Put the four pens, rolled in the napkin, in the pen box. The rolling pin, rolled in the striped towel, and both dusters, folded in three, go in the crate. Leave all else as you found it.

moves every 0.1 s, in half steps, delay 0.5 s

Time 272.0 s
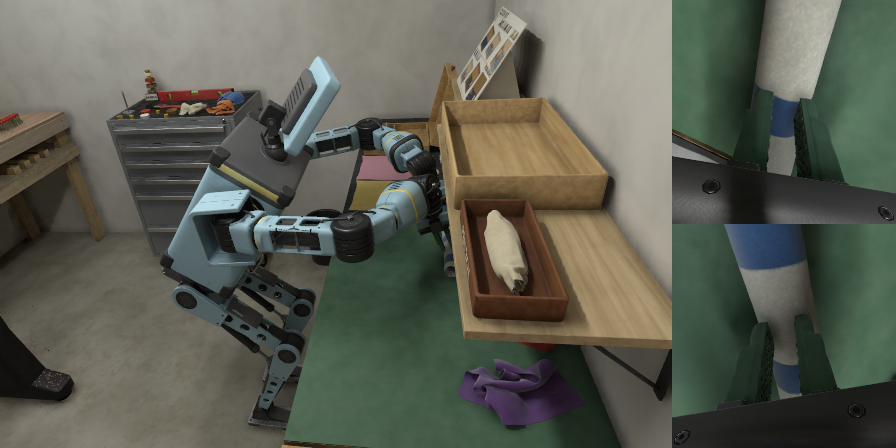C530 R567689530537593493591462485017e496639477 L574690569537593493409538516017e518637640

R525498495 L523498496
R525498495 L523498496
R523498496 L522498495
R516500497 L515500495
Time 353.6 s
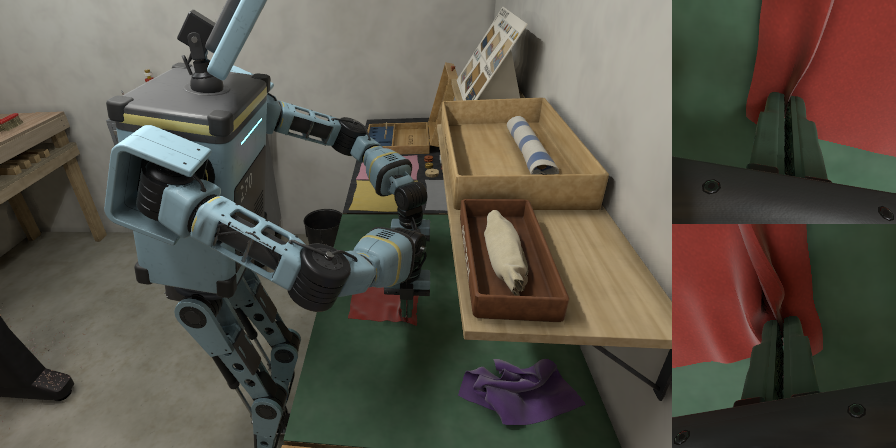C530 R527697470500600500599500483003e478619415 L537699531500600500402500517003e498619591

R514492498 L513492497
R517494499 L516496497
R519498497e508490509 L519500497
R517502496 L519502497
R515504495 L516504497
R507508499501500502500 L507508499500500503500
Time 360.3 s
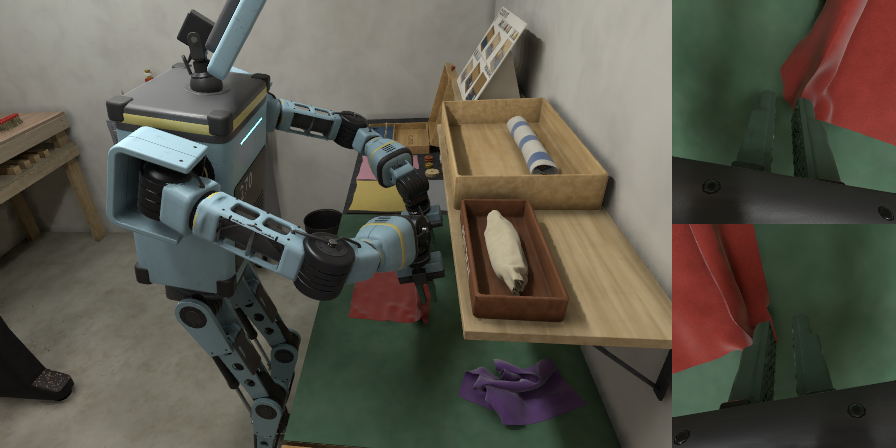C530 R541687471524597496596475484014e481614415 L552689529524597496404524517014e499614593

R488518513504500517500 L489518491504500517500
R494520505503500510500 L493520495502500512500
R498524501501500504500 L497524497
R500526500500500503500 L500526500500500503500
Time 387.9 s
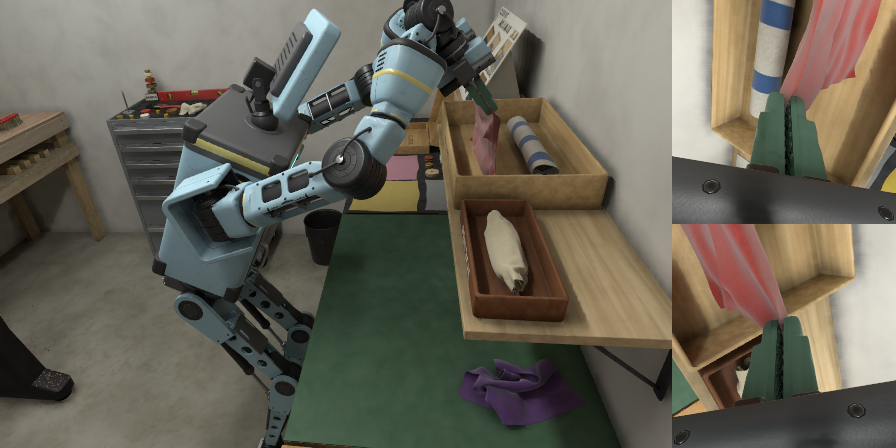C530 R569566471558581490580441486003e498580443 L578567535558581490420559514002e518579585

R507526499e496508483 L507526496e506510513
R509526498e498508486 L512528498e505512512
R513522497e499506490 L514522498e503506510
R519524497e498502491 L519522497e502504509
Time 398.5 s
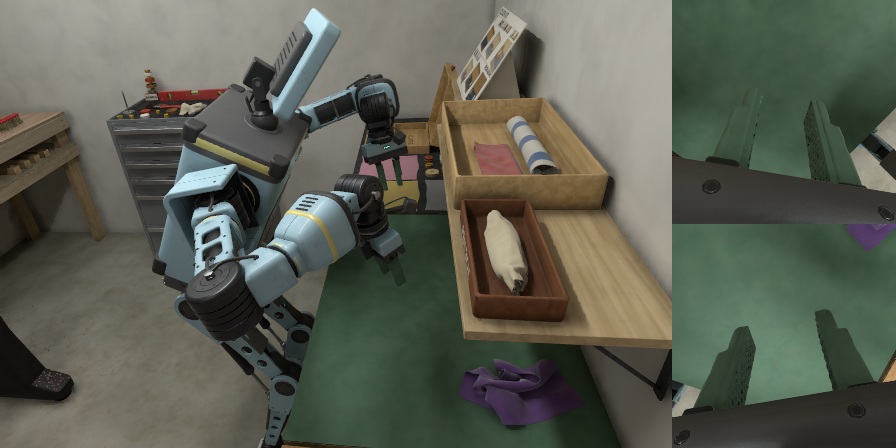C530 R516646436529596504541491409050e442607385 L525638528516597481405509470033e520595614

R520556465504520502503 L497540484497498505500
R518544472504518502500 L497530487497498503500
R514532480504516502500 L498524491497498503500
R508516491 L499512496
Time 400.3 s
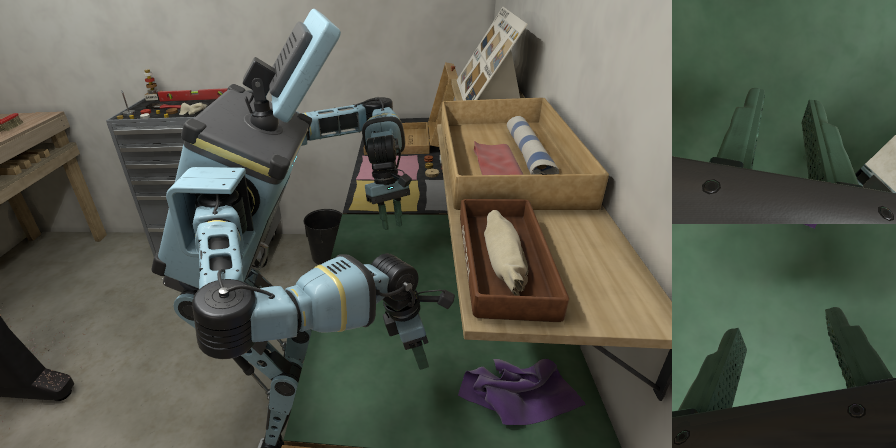C530 R526676417524597503509500400060e443613384 L524661519508597477406500466030e523609608

R503500519 B500491500
R504500520 B500490499
R505500525 B499488499
R504500526 B499487500
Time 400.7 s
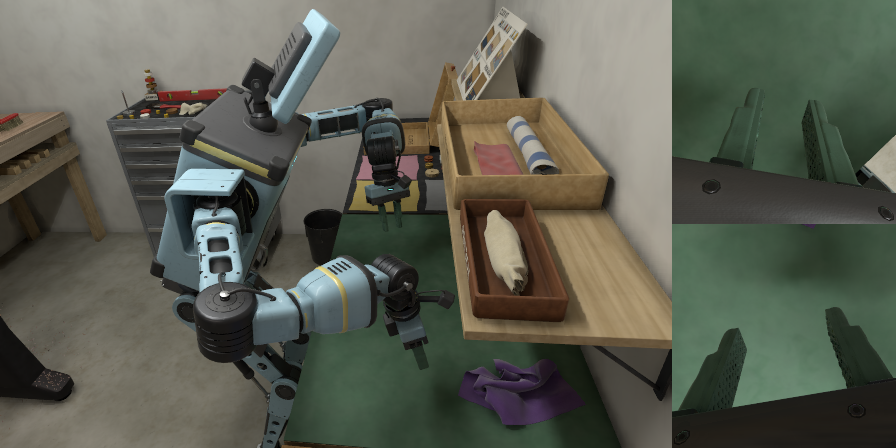C530 R526676417524597503509500400060e444613381 L523661516508597477406500466030e522608605

R502500524 B500487500
R505500525 B500486500
R508500528 B499486500
R506500529 B499485500
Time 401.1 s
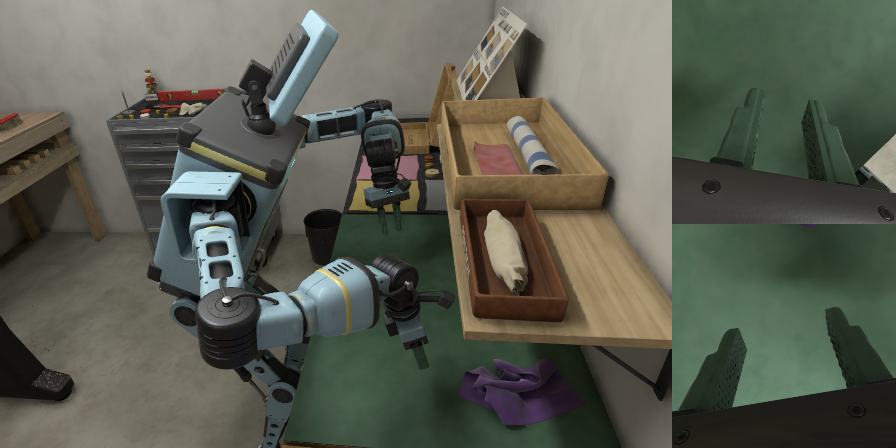C530 R526676417524597502509500400060e446613378 L523661512508597477406500466030e522608600

R505500530 B499484500
R506500532 B500484500
R506502532 B500484500
R506500532 B499483499
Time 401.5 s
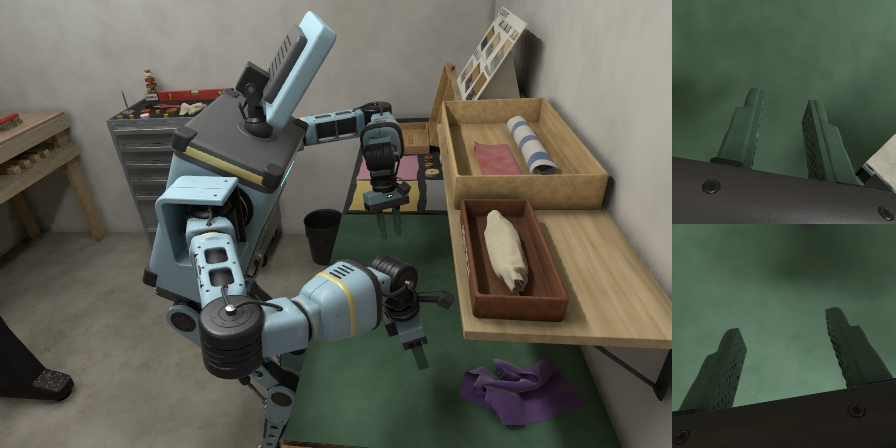C530 R526676417524597502509500400060e448614373 L522661506508597477406500466030e521608594

R506500532e525494510 B499483499
R506500532 B499483500
R507500533 B499483500
R506500535 B500482500
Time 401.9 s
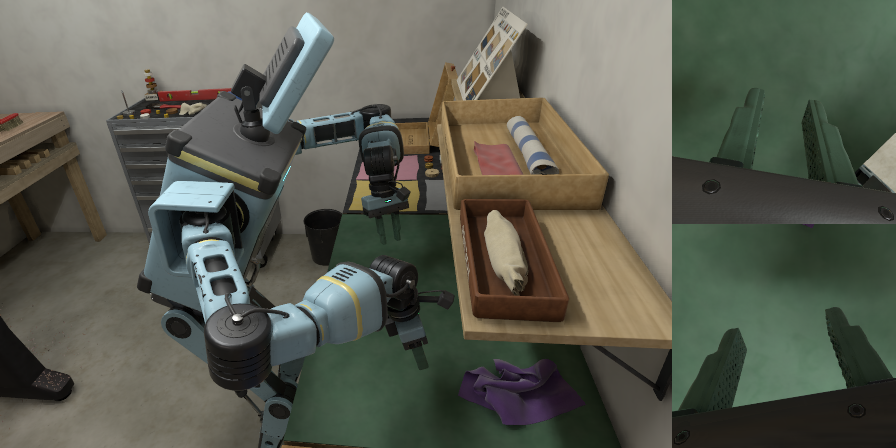C530 R526676417524597503509500400060e452614368 L520661499508597477406500466030e520608588

R504498533 B500482500
R506500532 B499483500
R507502533 B499483499
R507500533 B499484499
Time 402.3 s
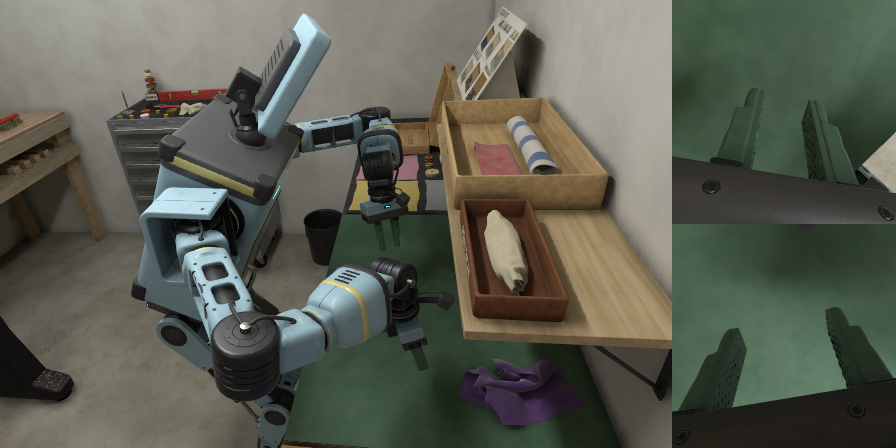C530 R526676417525597502509500400060e456614363 L519661492508597477406500466030e518608580

R506500532 B499484500
R506500529 B500484500
R506498529 B500484500
R505500527 B499485500
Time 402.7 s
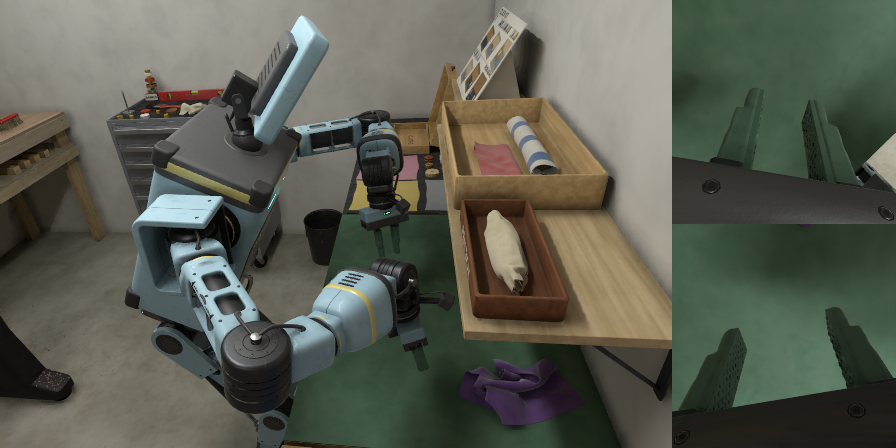C530 R525676416524597503509500400060e459614359 L518661484508597477406500466030e517608573

R505500527e521496516 B499486500
R504500526e521494516 B500487500
R505500525 B500488500
R505502522 B499488500
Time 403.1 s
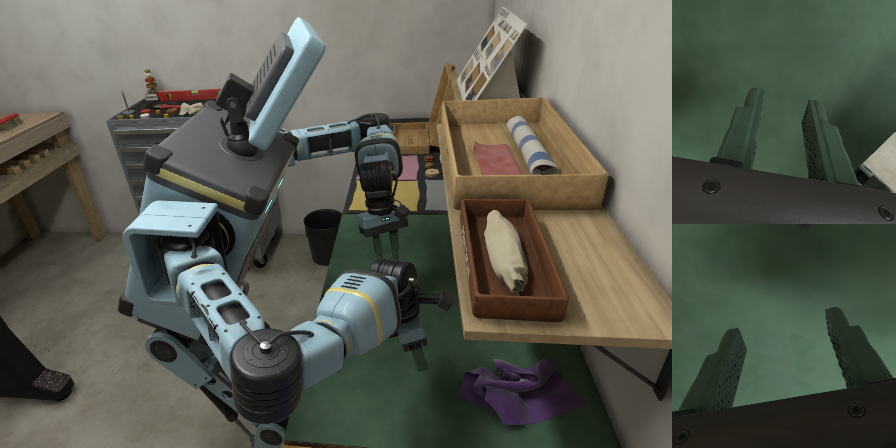C530 R525676416524597502508500400060e463615355 L516661478508597477406500467030e516608566

R505498522 B499489499
R503500519 B500490499
R503500516 B500491500
R503500516 B500492500
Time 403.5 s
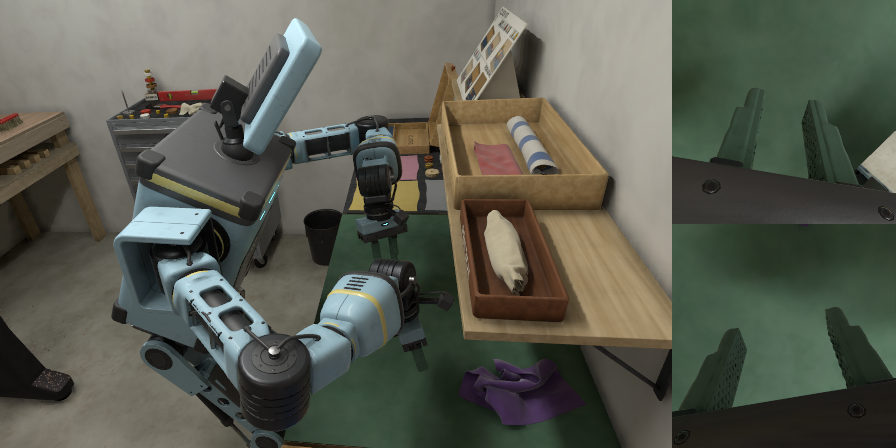C530 R525676416524597502508500400060e466614352 L515661472508597477406500467030e515608560

R502500514 B500493500
R502500512 B500494500
R502500509 B499495500
R501500507 L500500500 B499496500
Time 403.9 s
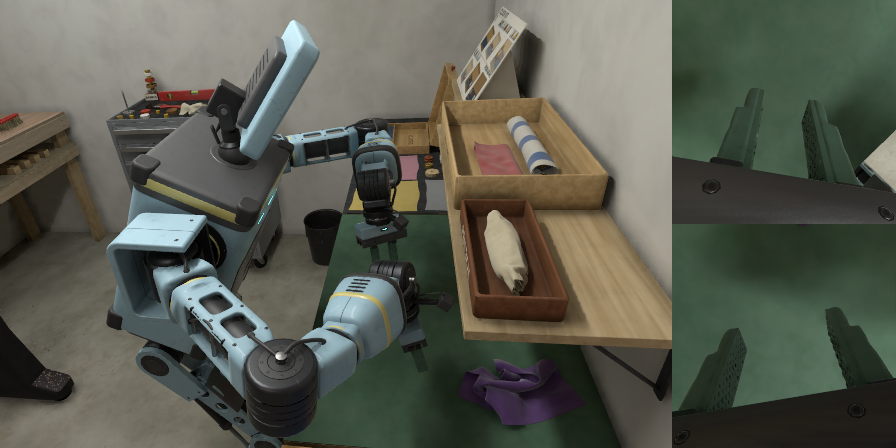C530 R525676415524597503508500400060e468615350 L514661467508597477406500467030e514608556

hold
R501500504
R503500503
hold
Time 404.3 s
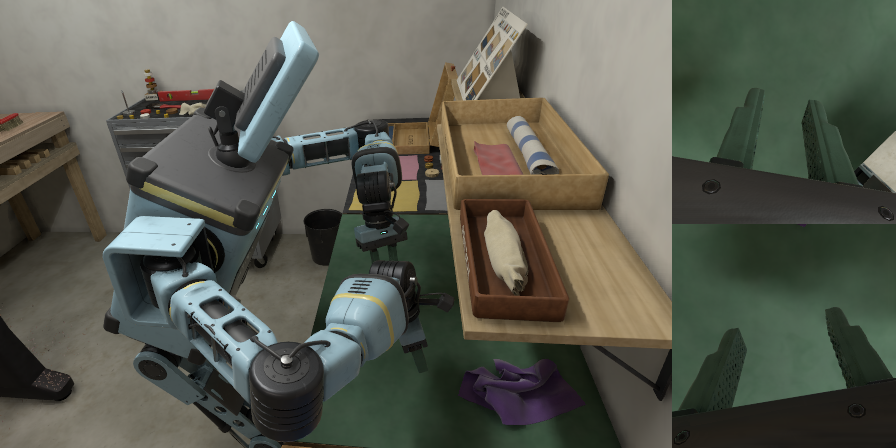C530 R525676415524597503508501400060e470615349 L514661464508597477406500467030e514608553

hold
hold
R509506498494488502490
R517512496487476503480
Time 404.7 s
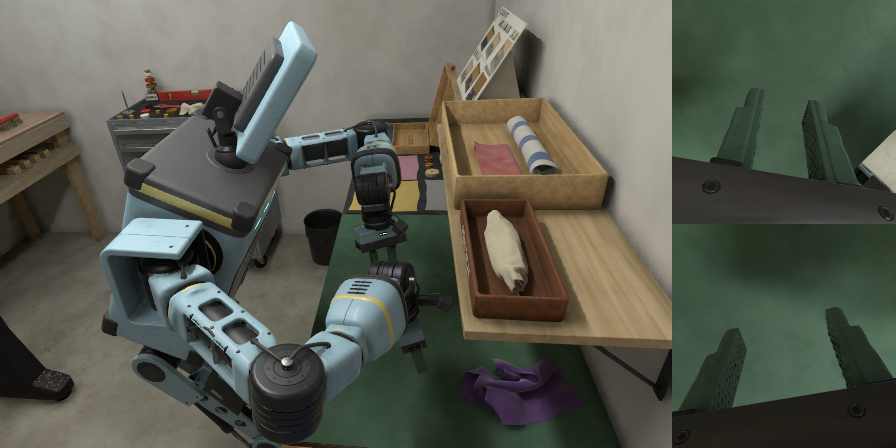C530 R525676416524597503508501400060e470615349 L513661463508597477406500467030e513608553

R523518493484472503500
R528520492484470503491
R532524491483468504500
R535524491483466504490
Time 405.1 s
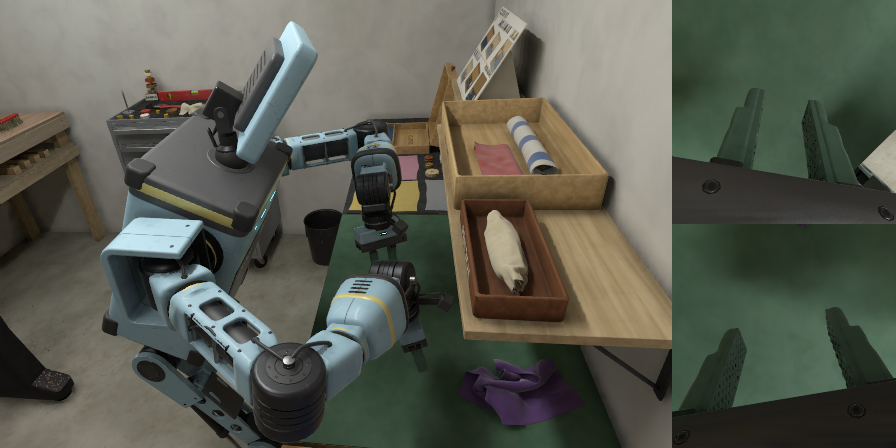C530 R525676416524597502509500400059e471615350 L513661463508597477406500467030e513608553

R535526491481466506500
R533526490480468504480
R533526493481468503500e523498527
R533526493483468504500e522498529
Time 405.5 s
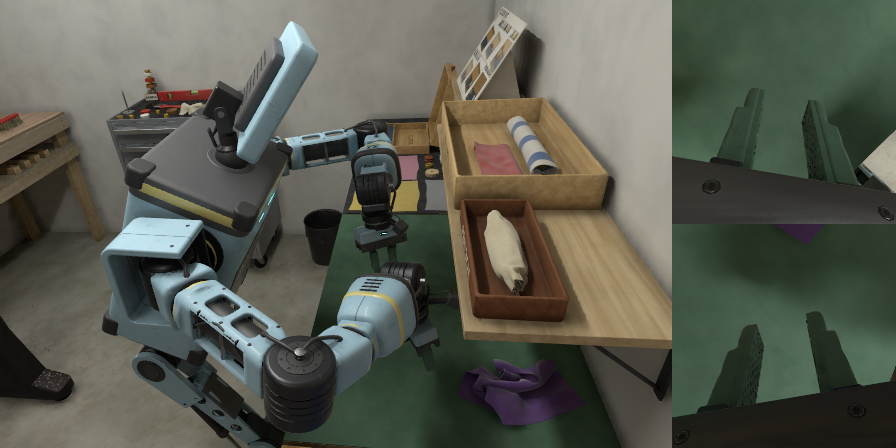C530 R531680414522598496531489405031e475616354 L513661463508597477406500467030e513608553

R530522492484468503500
R529520494486470502500
R526522494491472502500
R527518498497474503500
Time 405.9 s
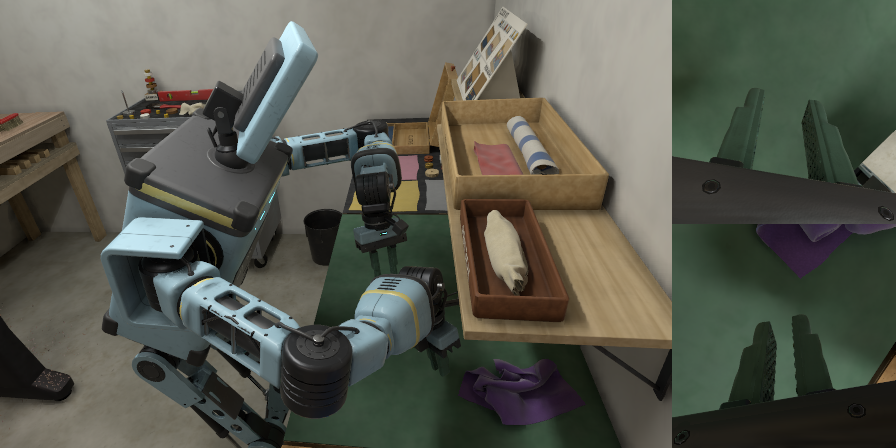C530 R538685412520597487553478418000e480616361 L514661463508597477406500467030e513608553

R524516498501476502500
R523516499503478503500
R518516500503480503500
R514516501501482502500
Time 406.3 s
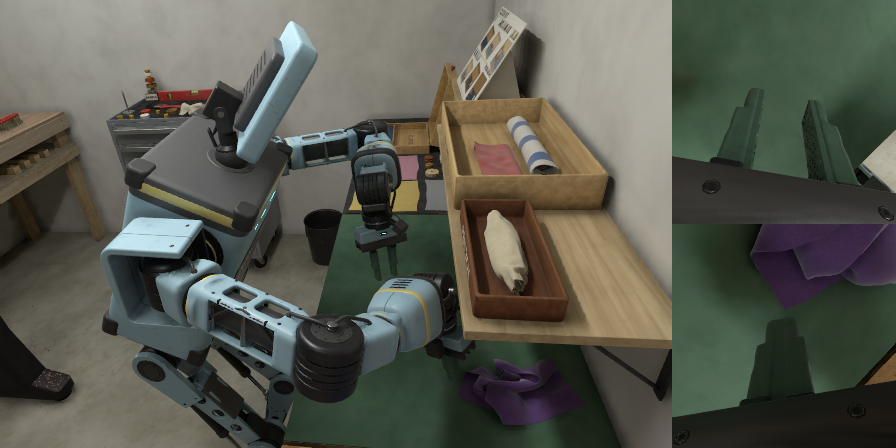C530 R545690411522596481571471436000e484617366 L513661463508597477406500467030e513608553

R510516499
R504518499
R502516499
R502512499
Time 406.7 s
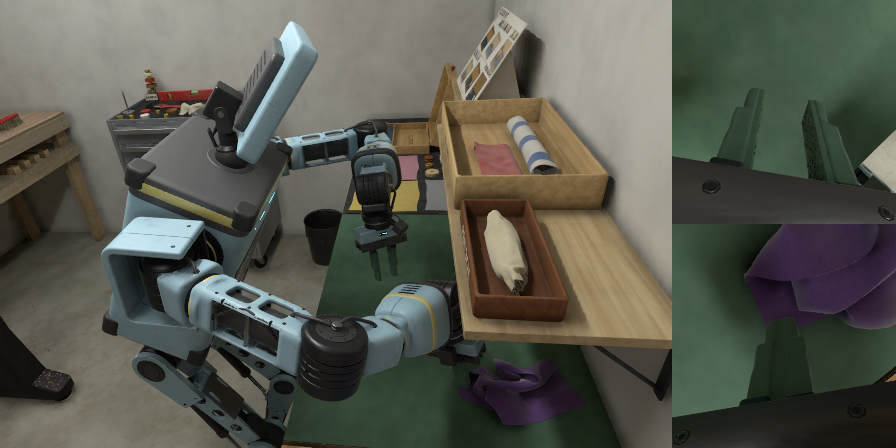C530 R550694411522596486582474449000e484619367 L513661463508597477406500467030e513608553

R500506500
hold
hold
R487502498500498500500 L506514498499504496503
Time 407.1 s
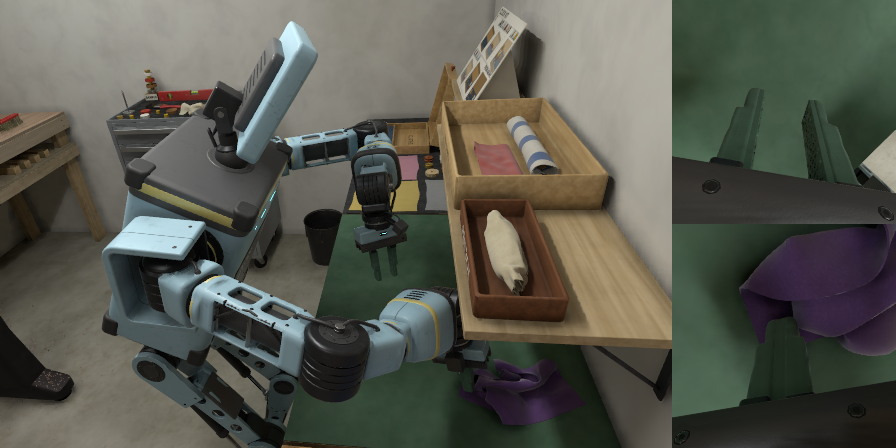C530 R552698411523597487585474454000e484622368 L514661463508597477406500467030e513608553

R475502495500496500500e489492481 L512528495497510490504
R465502493501494502500e485490476 L516538494497514487500
R461502494501494502500 L520544493497514487500
R459502493500496500500 L526548491497514484500
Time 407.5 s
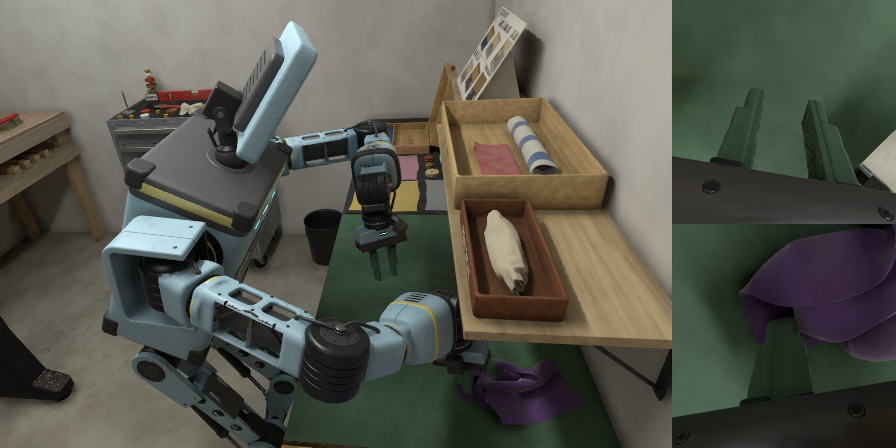C530 R552698411523596487585474454000e485622368 L513661463508597477406500467030e513608553

R457502492500496500500 L529550488497514484504
R454502492500494500500 L531546487495514485500
R455502491500494500500 L532544486495514485500
R457502492500496503500 L534538487497514484500
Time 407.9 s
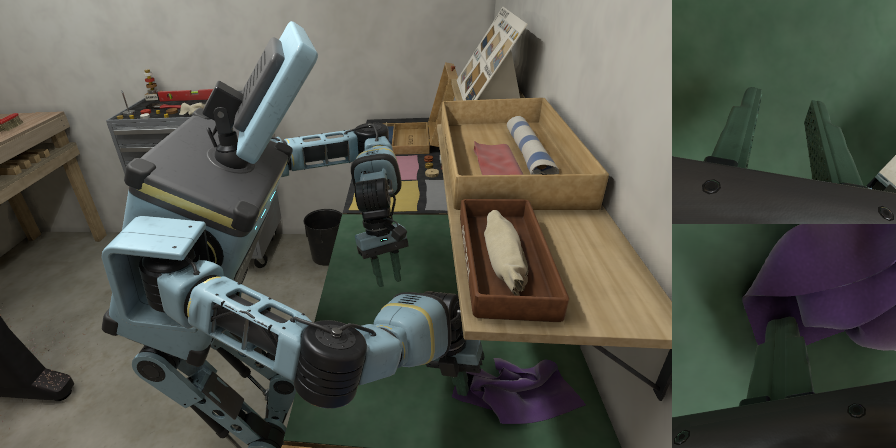C530 R546698410523597488586474457000e481620363 L516667463513596474404507474034e513612553

R457502492500496503500 L534532484497516484500
R459502493500494500500 L537524482499514483500
R464502494500494500500e483492480 L540520479500514482503
R469502495 L546514474500514482500e505500478
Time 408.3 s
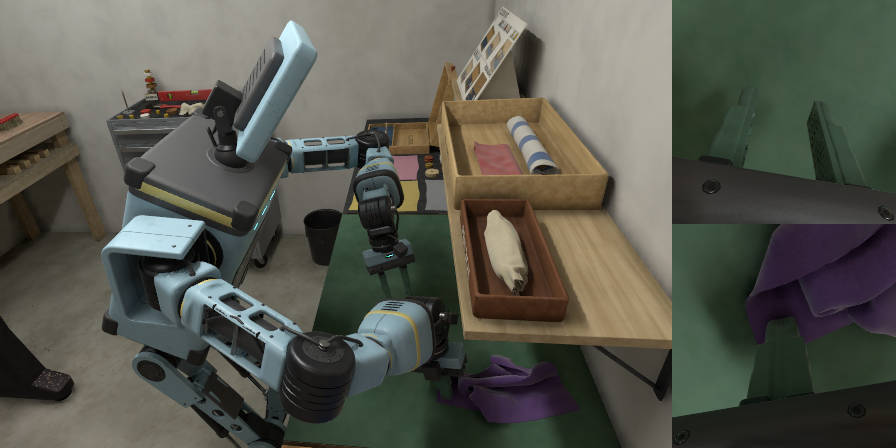C530 R537698408524596489588473460000e477620357 L523677460521593470403517483038e513618553

R475500495500496503500 L550514473501514483500
R482500497 L553512470501514483500
R489502499500496500500 L552514469503514482500
L549510471500514482500
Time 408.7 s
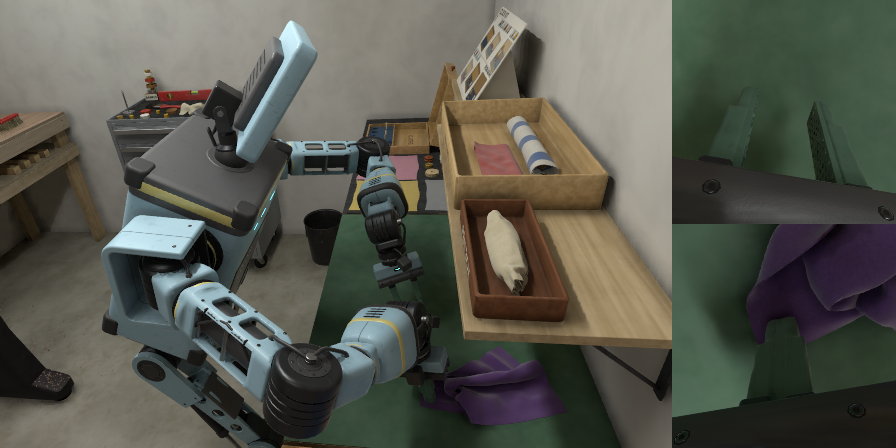C530 R529698406525596490589473464000e472619352 L530684457529590467404528494038e513622550

L543508474501514483500
L534506479501512483500
L525504484501510486500
L513502491
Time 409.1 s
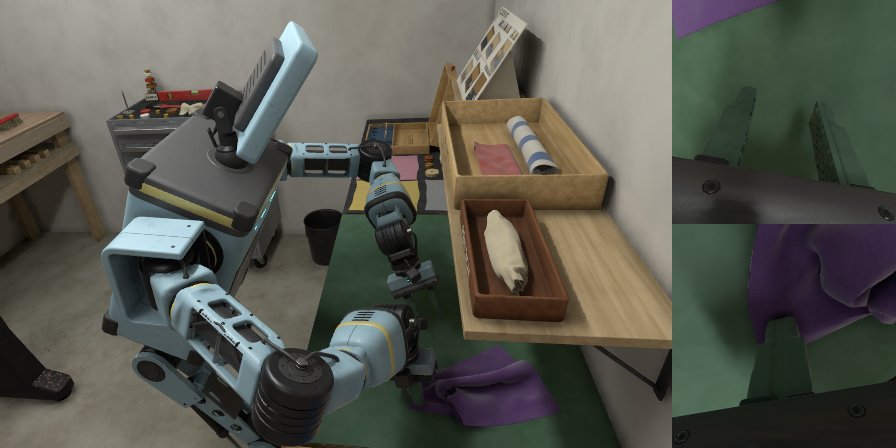C530 R524698406524597491590474466000e470619350 L541687451536586464409540504041e514622544

hold
hold
L512502498506508498491
L525504495513516497480
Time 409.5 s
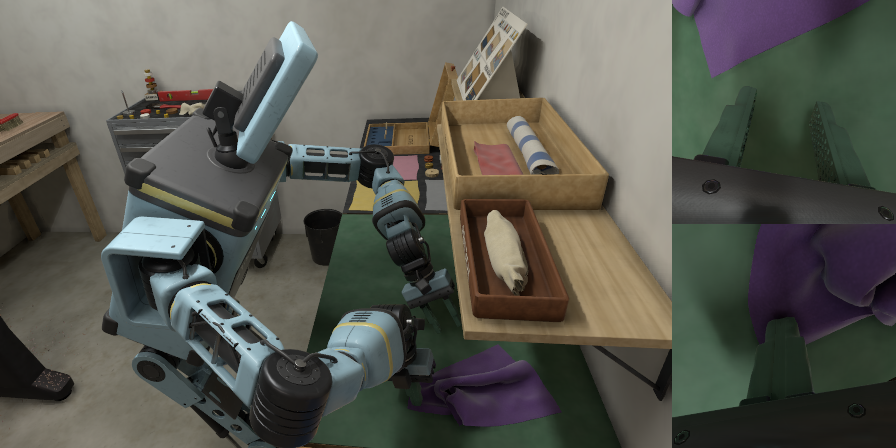C530 R523699406524597491591474467000e470619350 L550689446543582461415551514041e514624540

L533504493517520499500e504476468
L538506492519520497476
L545508491520520496500
L546510489520522496500
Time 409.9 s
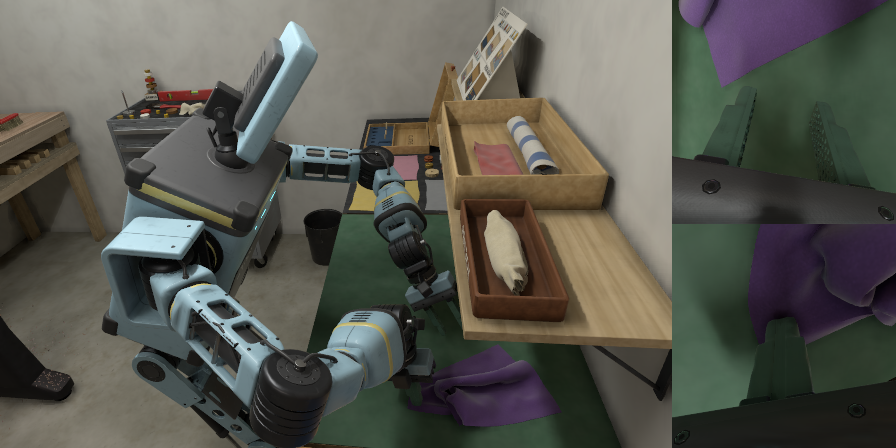C530 R523698406524597491591474467000e470619350 L551689445544581461417553516041e514623539

L545510491519522497500
L543512492519522497500
L544512484513524500500
L543514476508528503500
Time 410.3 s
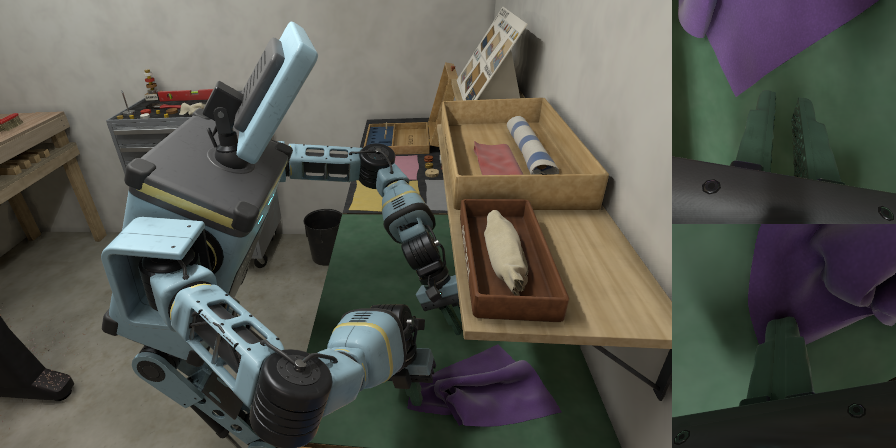C530 R523698406524597491591474467000e470619350 L558690444540585465421551534000e515620531

L536516475505528503500
L527516477504524505500
L517518483
L509520489502504499500
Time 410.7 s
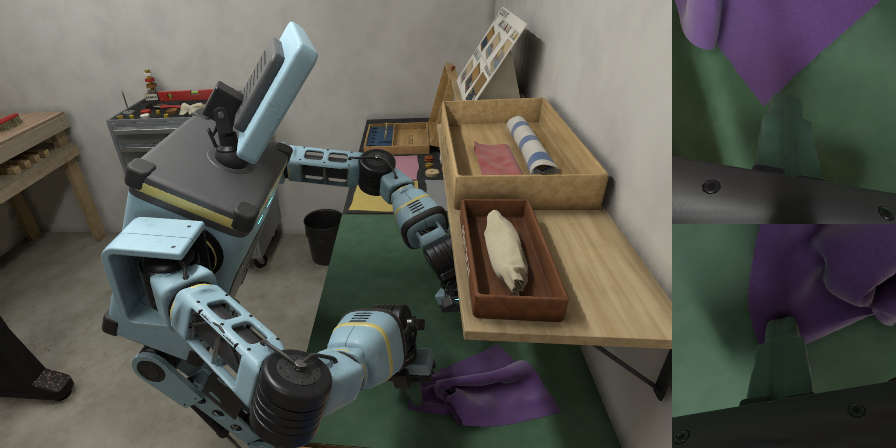C530 R523698406524597491591474467000e470619350 L568693442537588471430547554000e513622521

L506518495
L503514497
L503508500500500500500
hold
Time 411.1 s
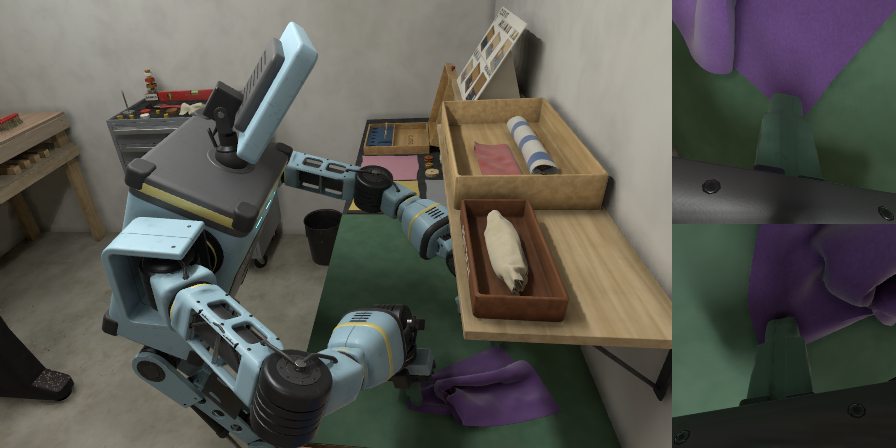C530 R523698406524597491591474467000e470619350 L575696437528591468439542567000e508628507

hold
L500504500
R499502498 L498504501
R497502500 L494504508501496502500
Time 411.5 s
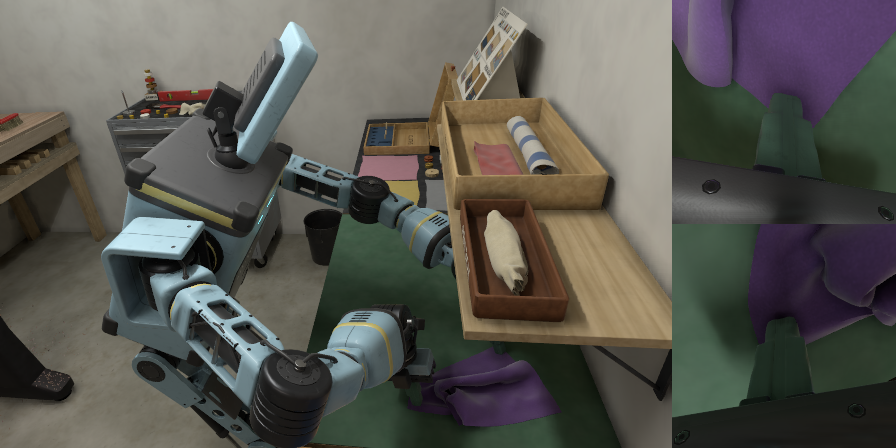C530 R523698406524597491591474467000e470619350 L576700436528591469440542568000e507630504

R496502501 L487504516501492502500
R490502503501498502500 L478506527503490503500
R487502506 L470506536504490505500e522478557
R482502507500498503500 L461506547504490505500
R481502508 L455506552504488505500
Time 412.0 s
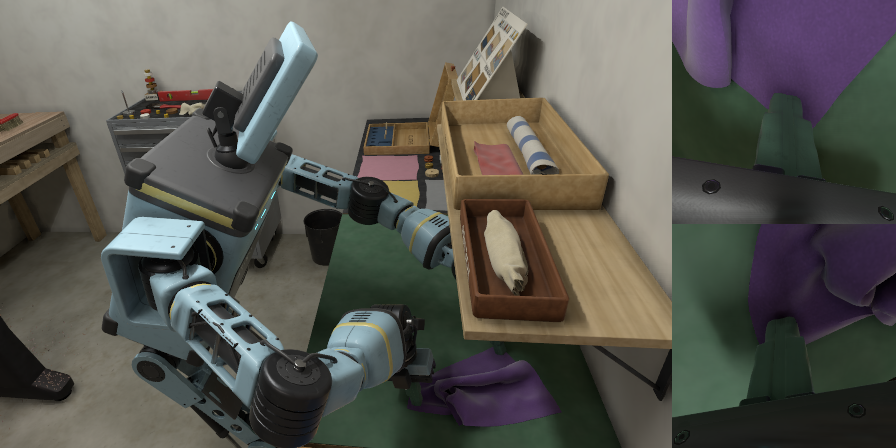C530 R523698405525597491591474467000e470619350 L576700436528591469439542567000e507630505

R478502511 L450506556504486505500
R478502511501498502500 L446506557505486506500
R475502511 L444506558505486506500
R475502511501498504500 L444508558505486506500
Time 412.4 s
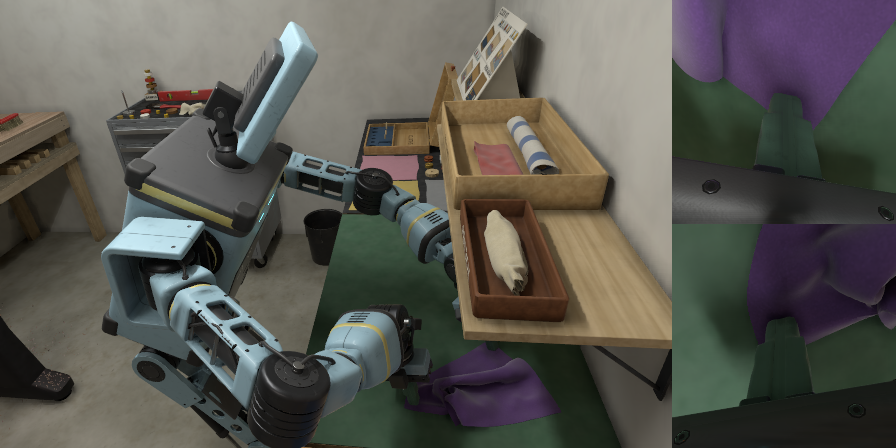C530 R521699406524597492591475467000e469619349 L571700441529592472434540564000e512625518

R476502512 L446508554505486506500e502482551
R479502513 L448508550505488506500e501484541
R479502515501498502500 L448508547505488506500e498488541
R480502517501496502500 L450508546504486507500e499492535
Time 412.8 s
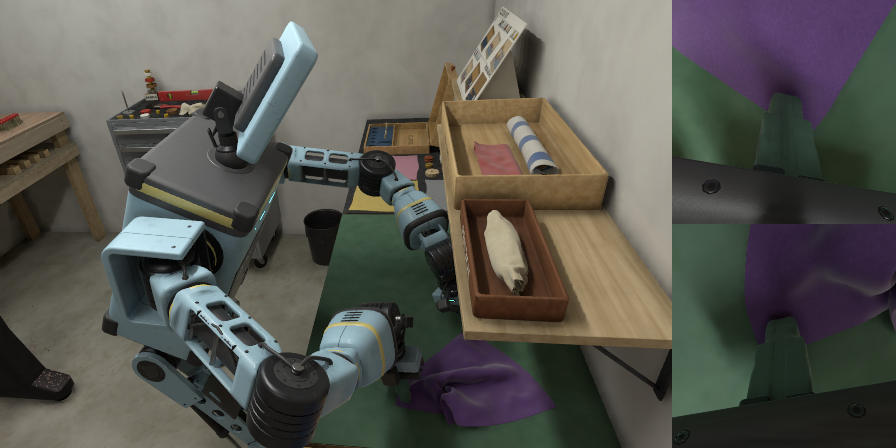C530 R516699408523597492592476469000e469619349 L560700452529593477427537558000e514621532

R479502518501496504500 L448508544504486507500
R479502518501496504500 L445508544505486509500
R480502520500496503500 L445508544505486509500
R481502521500496503500 L447508543505486509500
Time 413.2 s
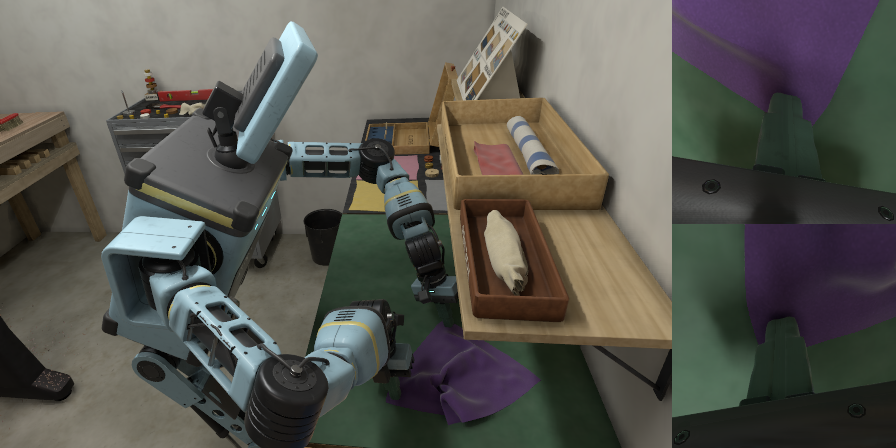C530 R512699411522597493592477469000e469620349 L549700463528594482421533552000e515617542

R481502521501496504500 L447508540504486507500
R480502523503496503500 L446508538505486506500
R478502521503496503500e509500511 L447508537505486506500
R478502521500496503500 L448508534505488509500
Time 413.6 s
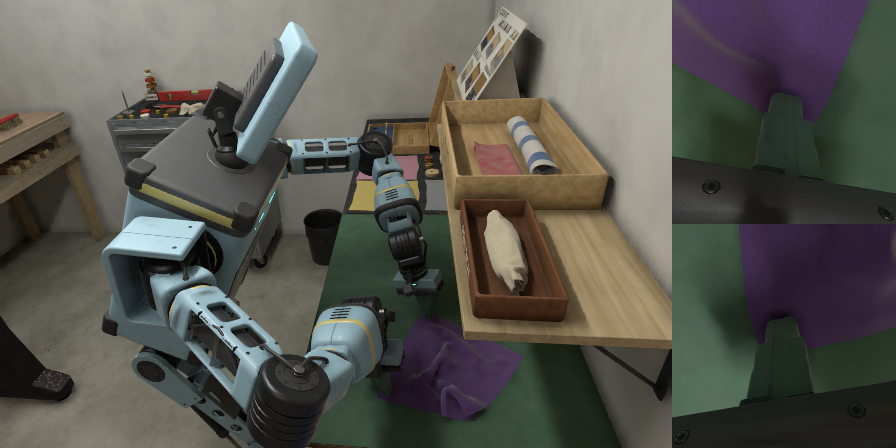C530 R507699414520598494594479472000e470621350 L538700471525596486415529544000e514616549

R479502518500496503500 L446508533504488507500
R476502518500496503500 L445508531504488507500e496500517
R475502516501494504500 L442508531504488507500e496500514
R473502518 L442508528502488506500
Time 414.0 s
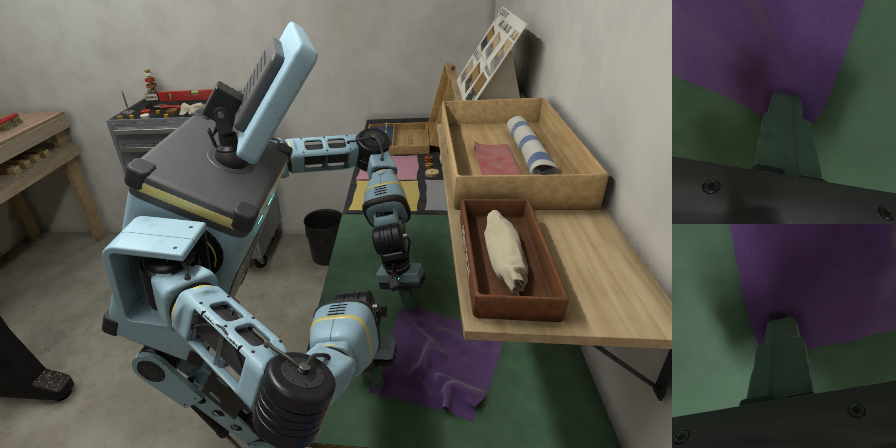C530 R503699419518598495595481474000e471621351 L527700478523597491410524536000e513616555

R476502518501496502500 L445508525501488507500
R479502515501494502500 L450508524501488507500
R483502511500494503500 L460508521502490506500
R487502509500496503500 L470508515502492506500
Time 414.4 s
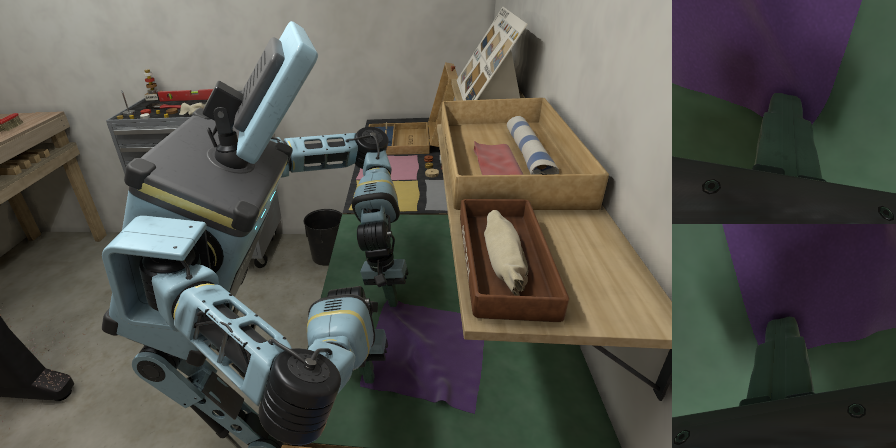C530 R497699423516599496596484478000e473622353 L515700485518598495406519527000e512616559

L482508507
L490506503503498503500
hold
hold
